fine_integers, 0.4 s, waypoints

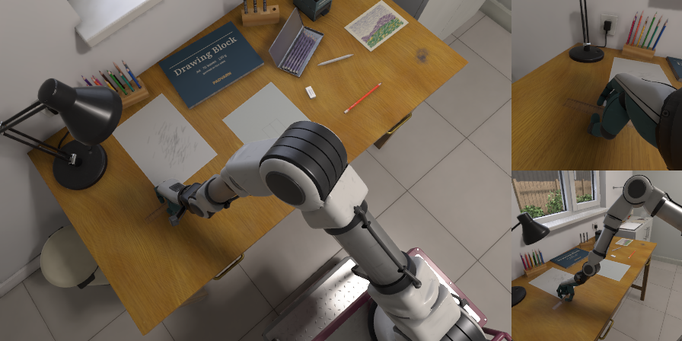R 892 184 18, 0 47 -88, 100 0 0, 11, tips 18 29 106, 17 64 108, 6 44 66, -10 41 59. Camera 543 60 981, 26 -15 -95, -63 -77 -5
89225,18413,1787,-19444,-19484,-4903,1072,1782,2856,10645,1746,6445,10827,601,4411,6603,-1009,4135,5878

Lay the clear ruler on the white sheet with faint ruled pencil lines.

89127,18053,2598,-19441,-19481,-4899,817,1730,3009,10544,1789,6137,10713,602,4379,6681,-1009,4128,5956
